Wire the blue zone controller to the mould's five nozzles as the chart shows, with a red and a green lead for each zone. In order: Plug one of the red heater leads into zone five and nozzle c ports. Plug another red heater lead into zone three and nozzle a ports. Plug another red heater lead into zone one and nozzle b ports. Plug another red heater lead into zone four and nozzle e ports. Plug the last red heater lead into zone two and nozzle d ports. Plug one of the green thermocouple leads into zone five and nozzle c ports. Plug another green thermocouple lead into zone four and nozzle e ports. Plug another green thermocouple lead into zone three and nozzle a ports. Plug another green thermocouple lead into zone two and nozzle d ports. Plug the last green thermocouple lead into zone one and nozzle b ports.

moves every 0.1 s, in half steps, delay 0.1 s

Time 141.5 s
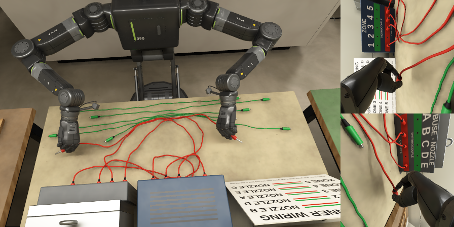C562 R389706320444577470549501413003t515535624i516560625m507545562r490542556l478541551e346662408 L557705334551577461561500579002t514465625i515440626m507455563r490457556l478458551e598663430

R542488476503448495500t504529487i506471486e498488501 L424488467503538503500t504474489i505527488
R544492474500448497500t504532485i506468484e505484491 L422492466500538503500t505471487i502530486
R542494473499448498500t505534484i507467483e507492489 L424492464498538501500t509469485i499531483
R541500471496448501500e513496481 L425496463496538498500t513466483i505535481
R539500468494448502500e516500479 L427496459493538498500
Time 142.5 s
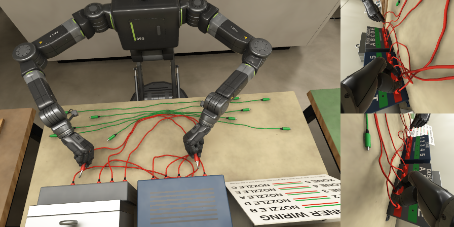C562 R410705302489575435599500484002t515536624i516560625m507545562r490543556l478541551e351662401 L519704311516574435597500524001t513464625i516441626m507455563r490457556l478458551e583664407

R510508471493472501500 L488510461492520499500
R505504478496482501500t504530486i506469485 L495506473494514499500t507467484i506531484
R503500487496490501500t502522491i504477490r500500499l500501500 L500502484497508500500t505470486i505528487
R502500496497494500500t502515495i503483494l500501499 L501500494t503478491i504520492m500499499r500499499
Lt501482494i503517494
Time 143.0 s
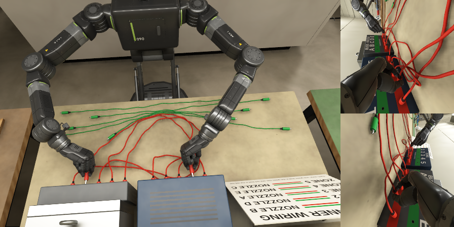C562 R413708294504571430600500506002t515536624i518560626m507545562r490543556l478542551e358668396 L515707301505570429600500508002t519465625i516441626m507455563r490457556l478458551e576669402

R501498502t504515495l501500500 Lt500482494
L501498502i500519493m500500501
hold
R501496502 Li503518493r500500501
hold
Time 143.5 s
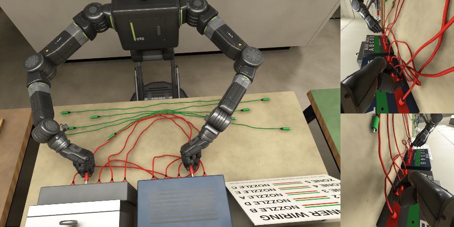C562 R413708294505571430600500507003t515535624i516560626m507545562r490543555l478542550e358669396 L515707301505570429600500508003t518465625i515440626m507454562r490457555l478458551e576669401

hold
hold
Lt500481493i503517494
hold
L503496503
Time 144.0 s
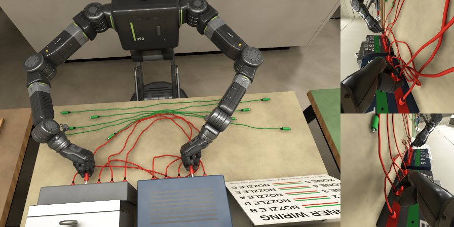C562 R413708294505571430600500507003t515535624i516560626m507545562r490543555l478542550e358669395 L515707301505570429600500508003t517465625i516440626m507454563r490457556l478458551e576669401

hold
hold
hold
R500498500 L501498502497502500500t500482493i503518493
R500496497501502502500 L503498500494504499500
R503496495 L504498499492504499500
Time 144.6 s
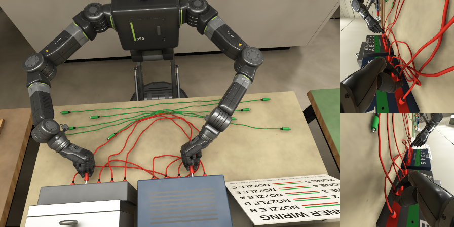C562 R413708294505571430600500507003t515535624i516560626m507545562r490543555l478542550e358669395 L515707301505570429600500507003t517465625i516440626m507454563r490457556l478458551e576669402

R504496492498502501500 L505498496492504499500
R502498493 L503498495494502499500
R501496494 L501498494
R501496494 L499496496498500501500
L500498497
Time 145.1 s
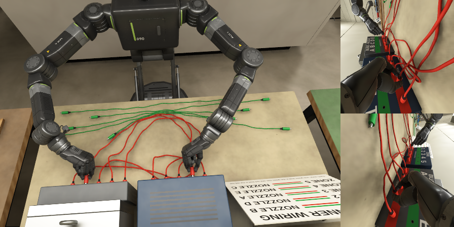C562 R413708291504571429600500506003t515535624i516560626m507545562r490543555l478542550e360669394 L516707299504566425600500505003t515465625i516440626m507454563r490457556l478458551e576671402

hold
hold
hold
hold
hold
R500498497 L502496499e496494495
